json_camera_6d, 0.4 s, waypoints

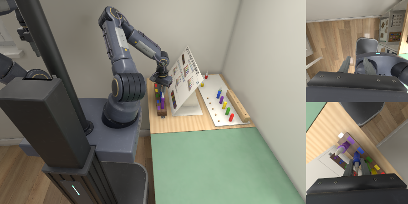R 54 -62 1100, 2 74 67, -82 -37 43, 21. L -516 -226 842, 2 75 66, 100 4 -8, 40. Base. Camera 806, -2 -74 -67
{"right": {"position": [0.054, -0.062, 1.100], "rotation": [-0.567, 0.559, -0.605, -0.824, -0.370, 0.429], "gripper": 0.021}, "left": {"position": [-0.516, -0.226, 0.842], "rotation": [0.086, -0.663, 0.743, 0.996, 0.040, -0.079], "gripper": 0.040}, "base": [0.000, 0.000, 0.000]}

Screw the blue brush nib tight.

{"right": {"position": [0.053, -0.061, 1.100], "rotation": [-0.830, 0.382, -0.406, -0.557, -0.546, 0.625], "gripper": 0.011}, "left": {"position": [-0.516, -0.226, 0.842], "rotation": [0.085, -0.663, 0.744, 0.996, 0.040, -0.079], "gripper": 0.040}, "base": [0.000, 0.000, 0.000]}
